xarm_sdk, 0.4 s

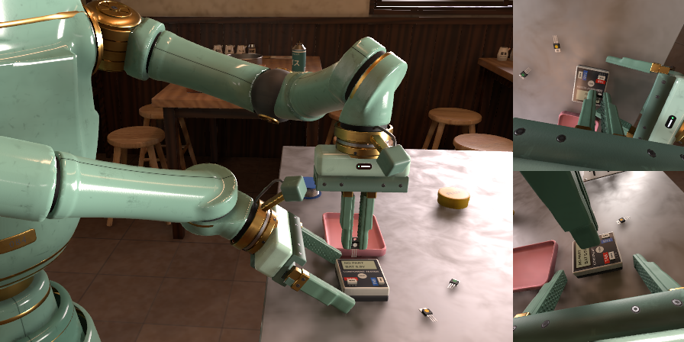R 587 255 16, 60 57 -57, 68 -73 -1, 100. L 603 266 78, 4 -6 -100, -75 -66 1, 9. Camera 891 -226 400, -64 67 -38, 73 69 0
right.set_servo_cartesian([587.0, 254.8, 16.1, -178.9, -55.6, 42.0])
right.set_gripper_position(776)
left.set_servo_cartesian([603.1, 266.2, 77.6, 179.4, -3.8, -48.5])
left.set_gripper_position(71)

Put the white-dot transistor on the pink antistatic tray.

right.set_servo_cartesian([585.0, 253.6, 19.2, -178.9, -55.4, 42.0])
left.set_servo_cartesian([564.0, 328.2, 81.2, 176.8, -21.2, -52.6])
left.set_gripper_position(0)
